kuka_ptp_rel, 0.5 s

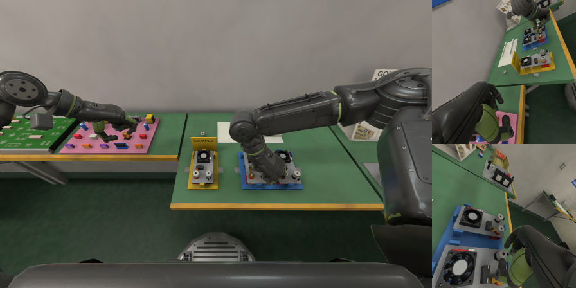R joints 102 26 -113 115 107 -104 -158, 335 -168 49, 0 0 -100, -44 -90 0, 13, tips 17 27 107, 18 67 107, 6 44 74, -10 40 66, -21 39 59. L joints 81 79 -70 111 108 -68 -26, 421 303 148, 0 0 -100, -57 82 0, 15, tips 17 -26 106, 17 -68 108, 6 -44 74, -10 -40 66, -21 -39 60. Torso joints 337. Base. Head 0 50. Camera 99 1 497, 64 0 -77, 0 -100 0

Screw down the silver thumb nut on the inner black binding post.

R: PTP_REL {A1 -0.31, A2 0.59, A3 0.08, A4 -2.91, A5 3.79, A6 0.76, A7 4.89}
R: GRIP(5.2)
R: SET_thumb({thumb_x 0.1, thumb_y 2.5, thumb_z -0.6})
R: SET_index({index_x 0.0, index_y -8.3, index_z 0.2})
L: PTP_REL {A1 0.12, A2 -0.05, A3 0.07, A4 -0.05, A5 0.05, A6 -0.17, A7 0.06}
L: GRIP(15.1)
SET_torso({t1 -1.0})
